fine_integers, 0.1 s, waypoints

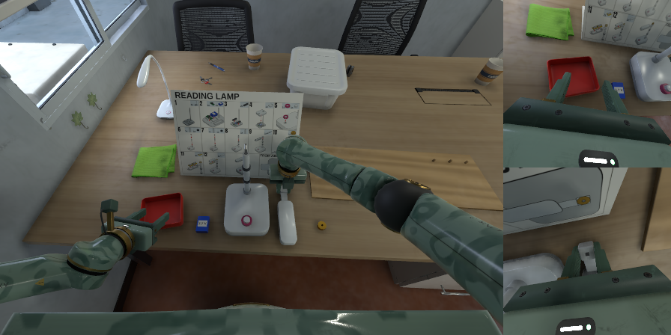R 508 -113 16, 0 0 -100, 0 -100 0, 25. L 371 270 111, 75 -15 -64, -19 -98 1, 59. Base. Head 0 54. Camera 119 0 680, 59 0 -81, 0 -100 0
50818,-11345,1562,-31399,36,-3,2485,37095,26959,11125,27561,-2649,12859,5876,0,0,0,-42,9396

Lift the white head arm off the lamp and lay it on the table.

50802,-11360,1615,-31400,41,62,3985,37026,26917,11092,27605,-2567,12876,5876,-22,-22,-8,-23,9384
